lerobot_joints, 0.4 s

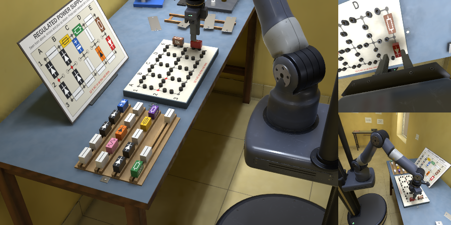R joints 40 48 69 0 63 -41, 473 -346 79, 0 0 -100, 2 -100 0, 36. Torso joints 520. Base. Camera 6 1090 909, 30 -72 -62, -94 -35 -4
{"j1.pos": 39.9, "j2.pos": 48.3, "j3.pos": 68.7, "j4.pos": -0.1, "j5.pos": 62.9, "j6.pos": -40.8, "grip.pos": 32, "t1.pos": 520.4, "forward.pos": 0.0, "left.pos": 0.0, "turn_left.pos": 0.0}

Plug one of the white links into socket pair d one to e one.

{"j1.pos": 33.0, "j2.pos": 42.5, "j3.pos": 76.2, "j4.pos": -0.2, "j5.pos": 61.1, "j6.pos": -48.8, "grip.pos": 32, "t1.pos": 520.3, "forward.pos": 0.0, "left.pos": 0.0, "turn_left.pos": 0.0}
